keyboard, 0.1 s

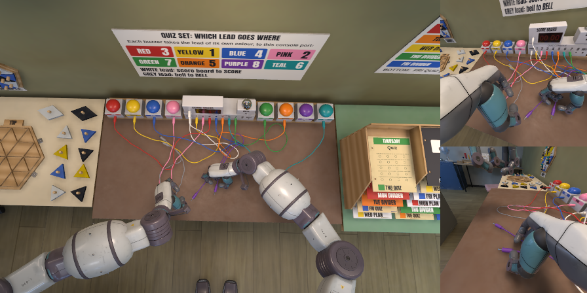R -13 1221 92, -14 90 -42, -94 1 33, 10, tips 24 36 133, 26 80 135, 9 54 93. L -151 1071 40, 36 93 -1, 51 -20 -84, 10, tips 24 -36 133, 26 -80 135, 9 -55 93. Base. Camera 1236, 1 98 22, 100 -1 0

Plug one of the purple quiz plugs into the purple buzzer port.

R> a1 f4 s3
